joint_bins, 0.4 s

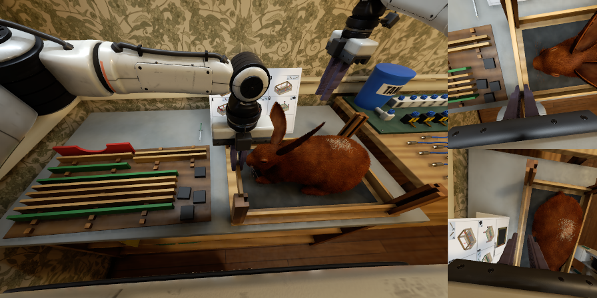R joints 110 31 -111 39 108 -97 -84, 609 -373 1067, 0 0 -100, -100 0 0, 26. L joints 101 4 -97 92 101 -84 -93, 392 -56 971, 0 0 -100, 0 -100 0, 9. Torso joints 376. Base. Head -3 50. Camera 147 -4 1341, 64 -3 -76, -5 -100 0

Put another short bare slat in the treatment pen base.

129 128 128 128 128 127 128 52 107 124 105 126 107 152 131 1 127 128 128 128 128 128
